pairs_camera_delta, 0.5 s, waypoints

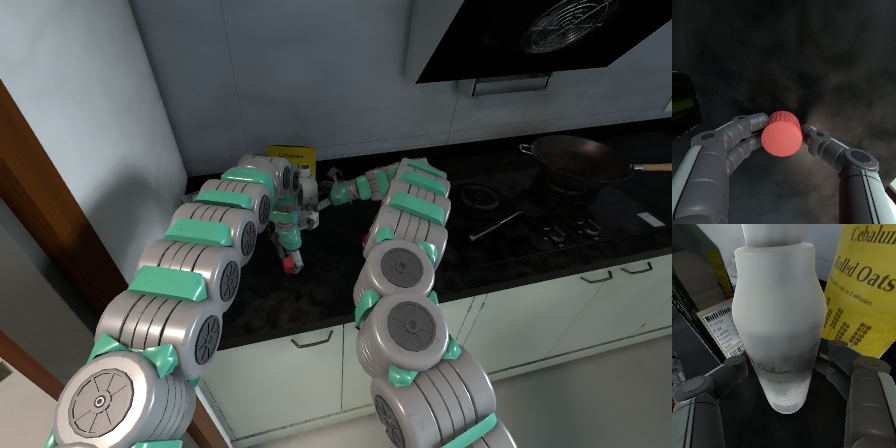R -86 -77 1081, -89 16 43, 24 -64 74, 59, tips 0 -39 145, 12 36 146, -12 37 146. L -127 114 981, 0 76 65, 55 55 -63, 32, tips 0 24 145, 12 -24 146, -12 -26 146. Camera 750, 0 -76 -65

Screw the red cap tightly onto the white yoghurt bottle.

R: position x=+1 y=-4 z=-10 rotation rx=+0.0 ry=-0.7 rz=-0.7 grip=-15 thumb thumb_x=+0 thumb_y=+24 thumb_z=-6 index index_x=+0 index_y=-19 index_z=-4 middle middle_x=+0 middle_y=-20 middle_z=-4 | L: position x=+3 y=-22 z=-21 rotation rx=+0.5 ry=-1.7 rz=-1.5 grip=-15 thumb thumb_x=+0 thumb_y=-18 thumb_z=-6 index index_x=+0 index_y=+14 index_z=-4 middle middle_x=+0 middle_y=+15 middle_z=-5
